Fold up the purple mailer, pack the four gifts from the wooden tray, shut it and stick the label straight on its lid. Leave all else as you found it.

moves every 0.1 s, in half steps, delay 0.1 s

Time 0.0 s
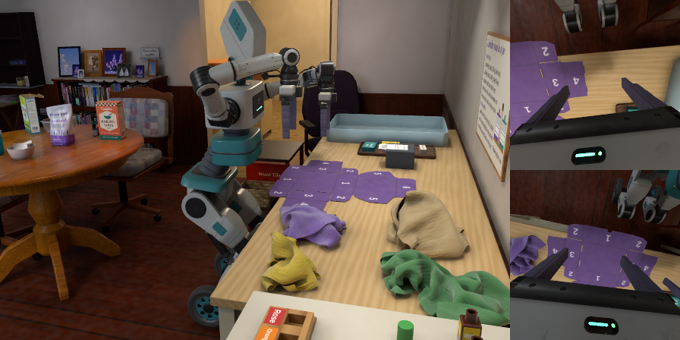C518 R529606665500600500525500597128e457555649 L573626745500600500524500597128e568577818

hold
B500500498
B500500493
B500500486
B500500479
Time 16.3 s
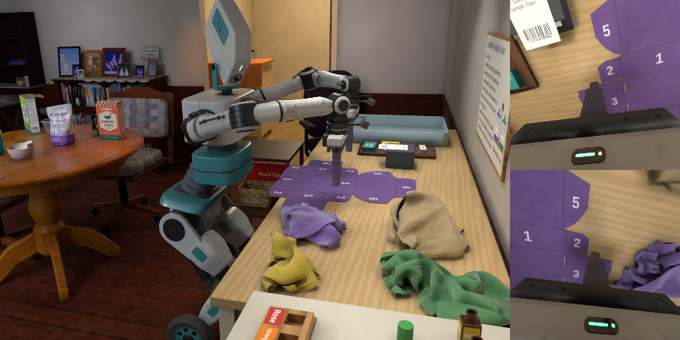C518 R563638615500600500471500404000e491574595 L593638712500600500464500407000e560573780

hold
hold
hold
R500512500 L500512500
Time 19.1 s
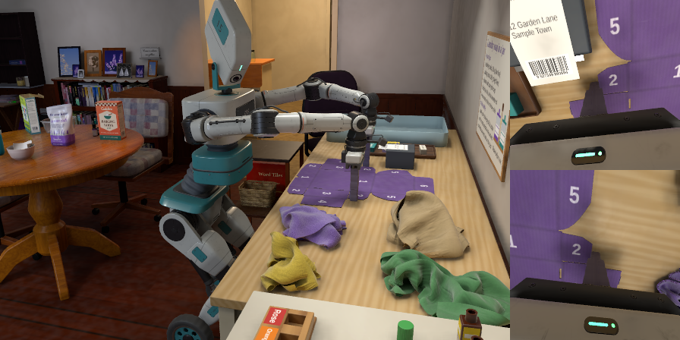C518 R580655622500600499468499405000e506583607 L611655713500600501468501405000e564583771

L499500497
hold
L499498497
R502488504 L498488496
R503476507 L497476493
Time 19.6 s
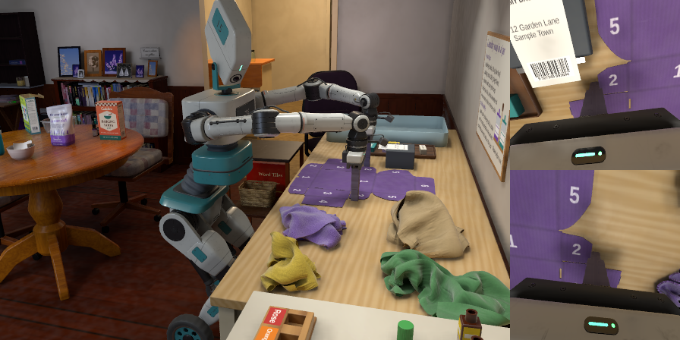C518 R581654622500600500468499405000e507583608 L611655713500600501468501405000e564583771

R502466511 L496466488
R506462516 L495460482
R510458525 L490456475
R511456534 L489456466
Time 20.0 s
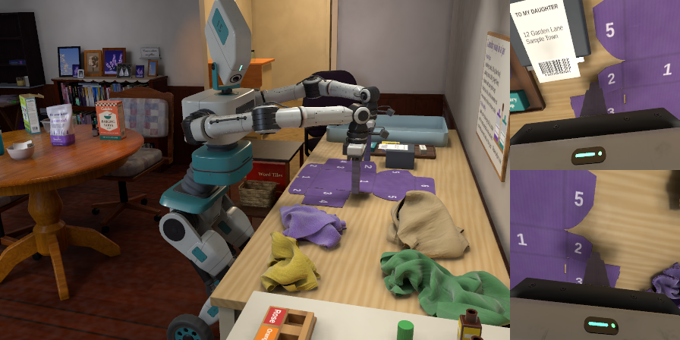C518 R581647624500600499468499405000e507580609 L611647711501600501468501405000e563581769

R513460545 L485462457
R515470550 L483470450
R518480555 L480480446
R518492555 L480492443
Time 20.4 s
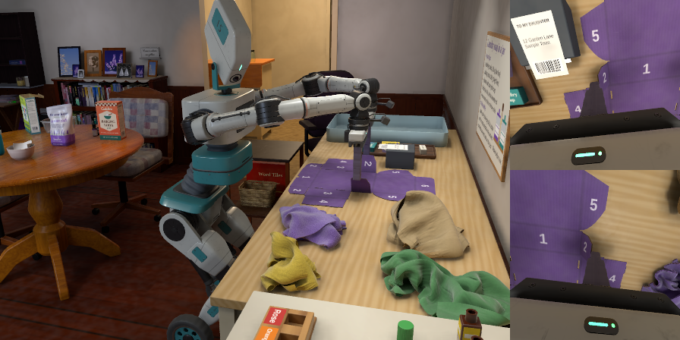C518 R584638632500600499468499405000e510577615 L608639703501600501468501405000e562577763

R520504557 L480504443
R518516555 L480514446499500502500
R517528547506500499500 L483526453495500504500
R513534538509500497500 L485534461489502505500
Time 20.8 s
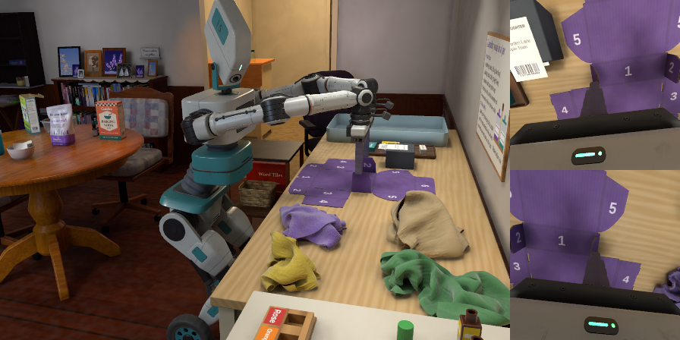C518 R588639644500600500468500405000e515577624 L604638691500600499468499405000e561577753

R510530528520500492500 L489538473480502508500
R507530522531500489500 L496540485472500510500
R506528513535500490500 L498534489466500511500
R503528509534500489500 L497530491468500512500
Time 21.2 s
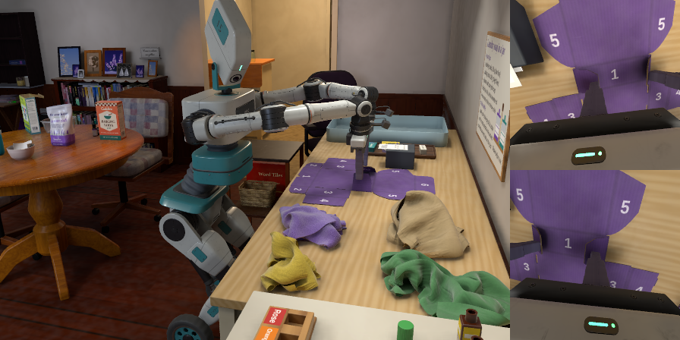C518 R590646650506598518468519407000e514582619 L602646685494598482468481407000e563582757

R503532507523500491500 L497530493477500509500
R502534504512500496500 L498534496488500504500e502522526
R502524504 L498524499494500501500e501508513
R499508497
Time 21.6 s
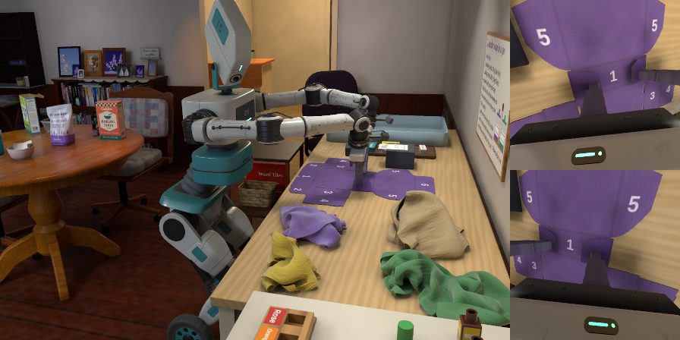C518 R590652651511594532470534411000e510589611 L601652684489594467470466411000e565589766

R495490489497500501500 L501492510506500499500
R489472481492500502500 L502474523511500498500
R474448471485500504500 L498448539515500496500
R455434463481500507500 L489434560518500495500
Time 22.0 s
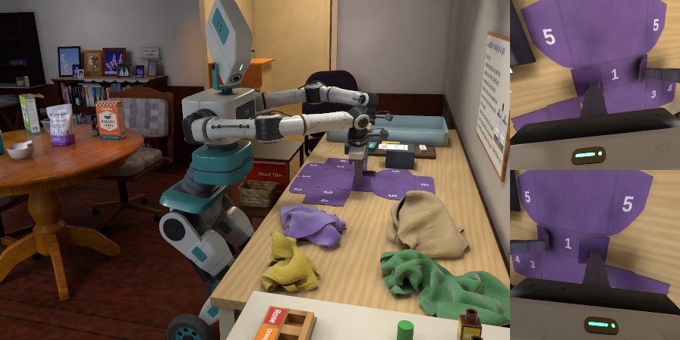C518 R589648648510595528469530410000e509587610 L601648687490595472469470410000e564587767

R430438454480500508500e459446468 L471438579519500493500
R408454451480500508500e442448454 L455454593521500494500
R393480463484500506500 L437480595518500495500
R385504474487500506500 L424506589515500496500
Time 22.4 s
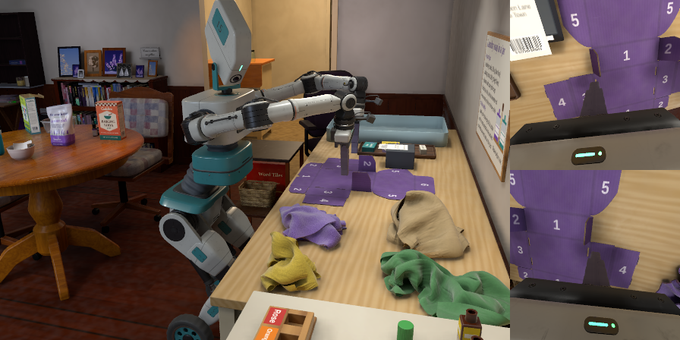C518 R572636639506599514468515406000e500576603 L594636705496599485468485406000e562577778

R381524484487498506500 L416526586514500497500e475492582
R381534488488498507500 L411534583513500499500
R381538491490500508500 L411536580513500499500
R388538491491500506500 L417540575513500499500
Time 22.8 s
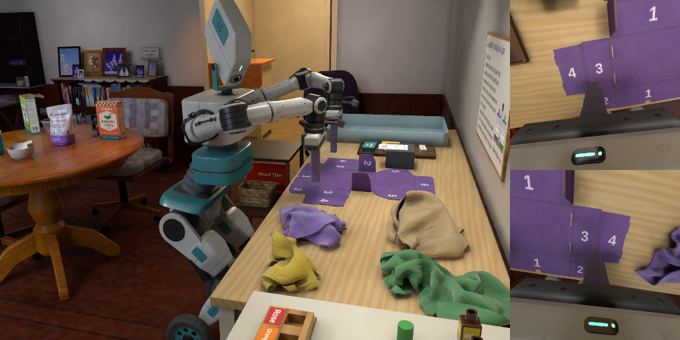C518 R546642635503600505468505405000e484575591 L576642724499600495468495405000e556575797

R422548494492500504500 L442550551
R461556498 L470556523504500501500
R486550500 L489548509
R496534499e503506499 L496532502
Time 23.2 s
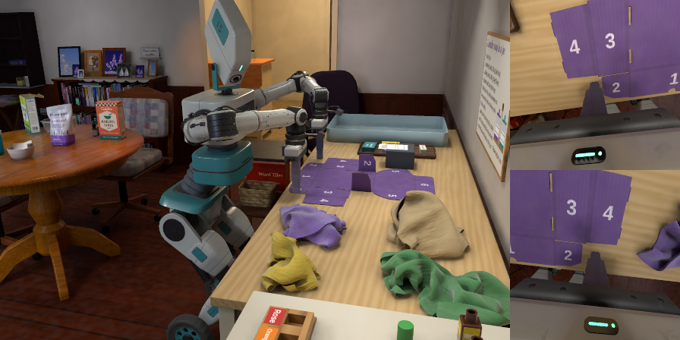C518 R532652634501600500468500405000e475578585 L565653733500600500468500405000e552579807

R499516502 L500516500
R502504501
hold
hold
R505502511 L498502499
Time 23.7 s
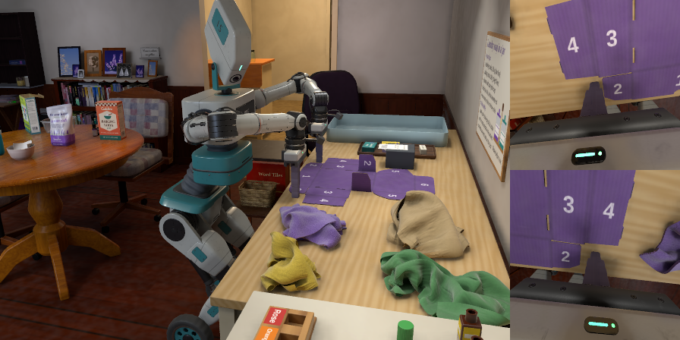C518 R532655634500600500468500405000e475579585 L565655733500600500468500405000e553581807

R509500518500498500500 L497500498
R509498523
R508498520 L495498497500498500500
R507498514 L494496494
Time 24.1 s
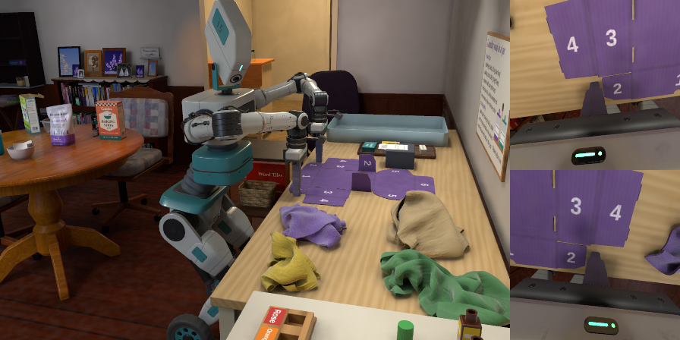C518 R533655638500600500469500405000e478578586 L565655733500600500468500405000e553581807

R505498511 L497498493
R503498509 L498500492
R503498509 L497498491
R503488507 L497488493
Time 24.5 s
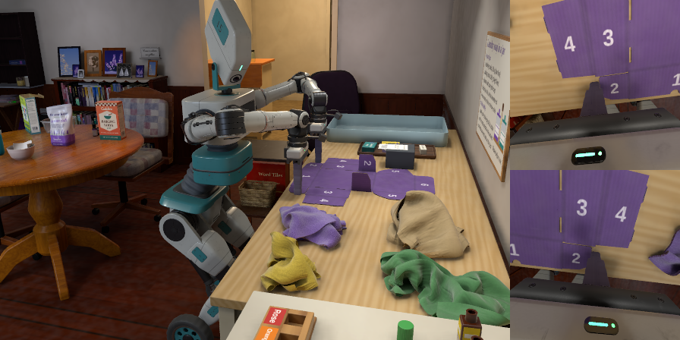C518 R534654640500600500469500405000e480578588 L564655731500600500469500405000e554580805

R503476507 L497476493
R504468512 L496468488
R505464518 L497462483e499478490
R508458524 L493458474e501474484
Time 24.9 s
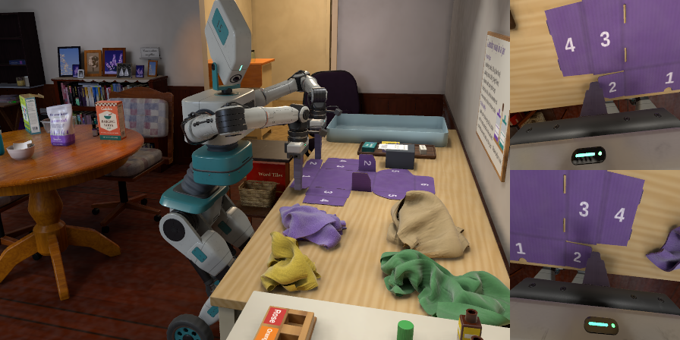C518 R534649641500600499468499405000e481576589 L563649730500600501469501405000e554578804

R511458534 L489458466e504474476
R513464542 L485464457
R516472549 L484472451
R518482553 L482482447
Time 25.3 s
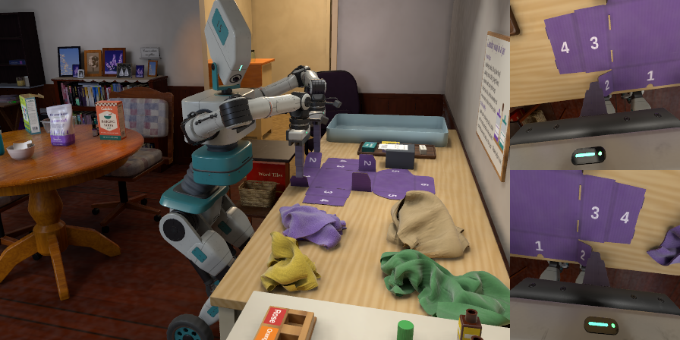C518 R537640648500600499468499405000e485571592 L561640723501600501469501405000e555572799

R518492555 L482492445
R518504555 L482504445
R518514553503498499500e536494533 L483516446
R515526546506498499500 L485526454495502504500
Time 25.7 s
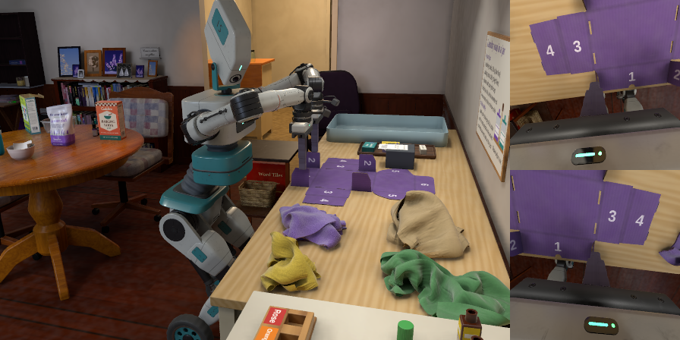C518 R540637659500600500469500405000e493568599 L557638712501600500469500405000e557569788

R513534538509500497500 L488534461489502505500
R508540527521500494500 L492538473478500507500
R504542515530500491500 L496542485472500510500
R502540504531500489500 L499540494469500511500
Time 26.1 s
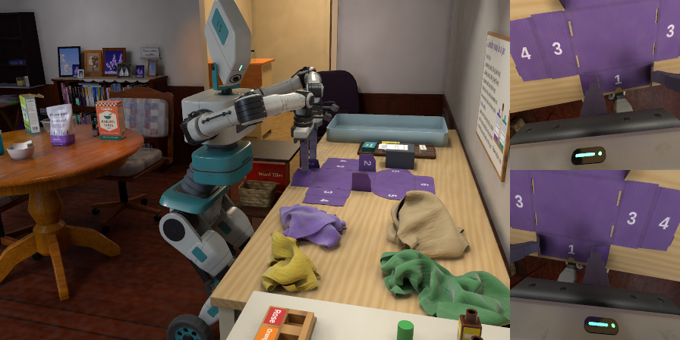C518 R543643668504599513469513406000e496571601 L555643704496599487469487406000e559573785

R504532508531500489500 L498532492467500510500
R502530508522500493500 L497530493477500506500
R501534506512500496500 L498534496488500504500e496522521
R502526501 L499524497
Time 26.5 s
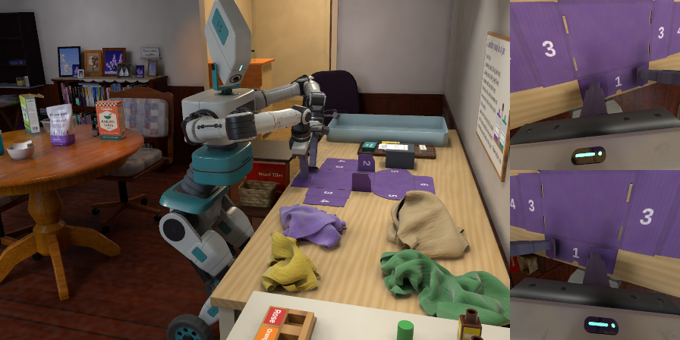C518 R544650669510594531471533410000e488581591 L554651702490594468471467410000e558583798

R499510497 L502508501
R498494492496500502500 L503492507504500501500
R494480484492500504500 L506476516508500498500
R492456476486500503500 L510454525512500493500
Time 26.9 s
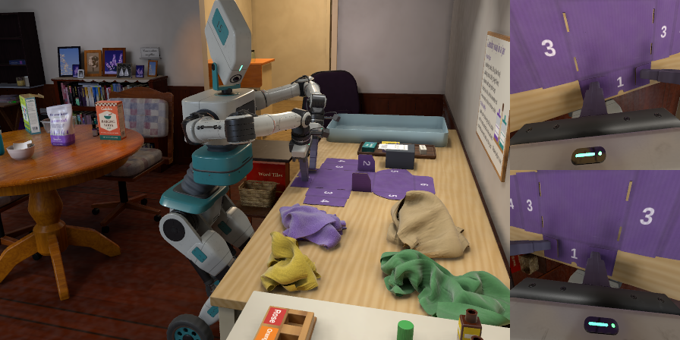C518 R543651668510594531470533410000e487583590 L554651703489594469471467410000e558584799

R489440469482500502500 L511438531516500491500
R489436466476500501500e496442517 L510436533520498487500
R490442467472502498500e500442522 L509442530524498482500
R494454477476502496500 L508456524518498483500
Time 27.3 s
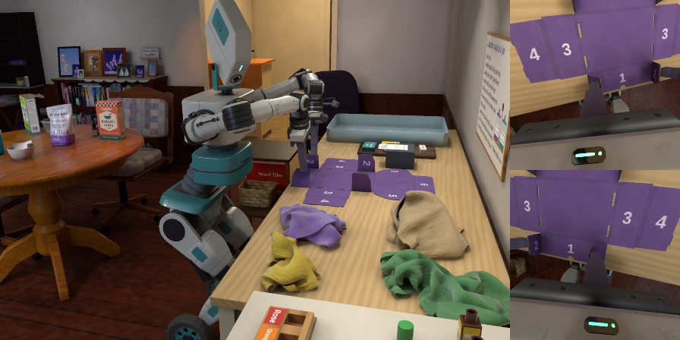C518 R541638661510598516470518406000e486574592 L557638710498598481469482407000e556576798

R496470485482502498500 L506470516512498489500
R497486493 L503486509
R499496497497500501500
hold
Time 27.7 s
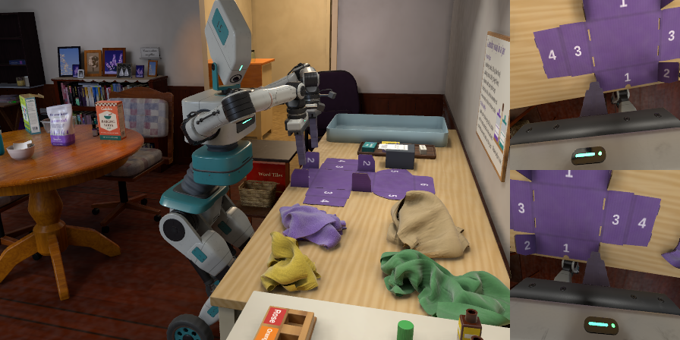C518 R540633659511599506469509405000e487567595 L558633713505599489469491405000e555569795

R500500500
hold
L498500499501500498500
R497500501499500497540 L513500494501500498540
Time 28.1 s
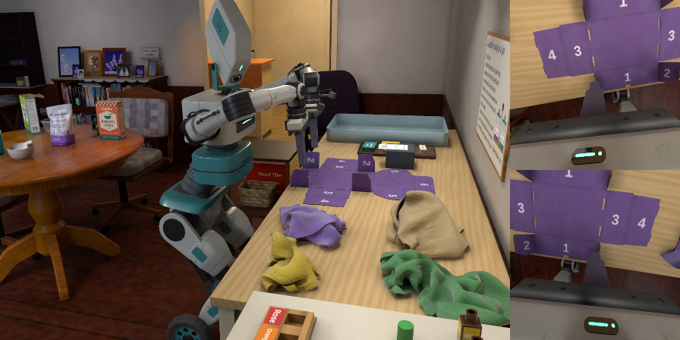C518 R540633659511599505469509405000e487567595 L558633713505599489469491405000e555569795

R493502503497500493500 L535500487
R488502504493500488500 L565502478503500502500
R481502504491500484500 L593502468504500501500e517500449
R479502503489500483500 L608502464506500499500e518500437
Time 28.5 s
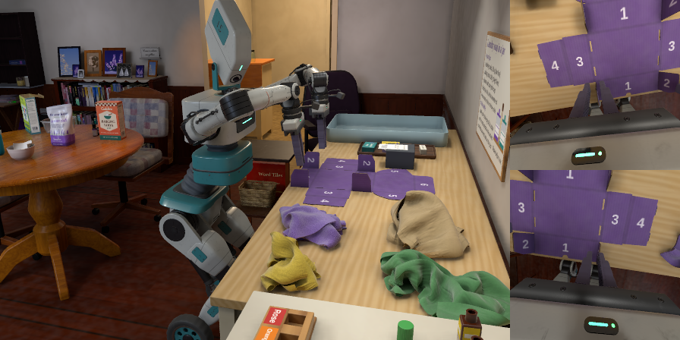C518 R538633659518598502470507405025e485566595 L568633709505599491469493405034e556570791

R478502505489500481500 L614500463506498499500e517504427
R477502506489500481500 L615500461506498499500
R476500503489500481500 L615500461506500499500
R479502503489500483500 L606502463504500498500
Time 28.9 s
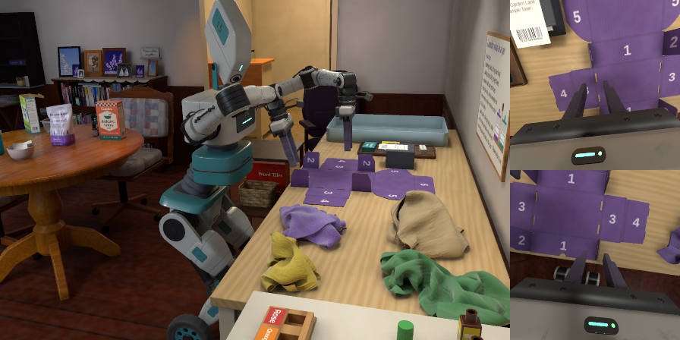C518 R533633660532595493470503405040e483563595 L593633700504600495470497405040e560571775

R483506503492500487500 L593506468505500496500
R488510504493500488500 L579510475
R501526498496500492500 L550528483
R515542496 L522546493
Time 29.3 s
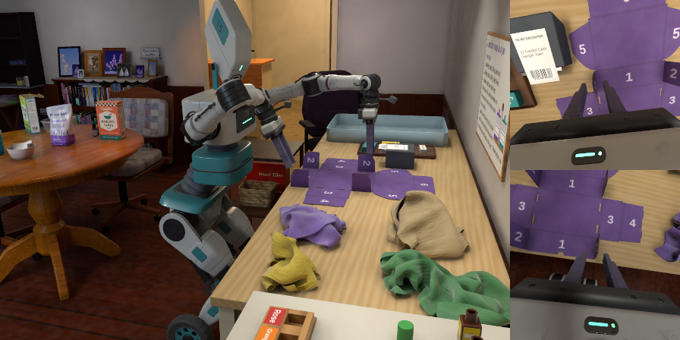C518 R530635661542590487470501404040e483559597 L611635694504600498470500405040e561575754

R521550494e521520502 L508556498
R521546494 L504550501
R512528496 L503530499
L501510498
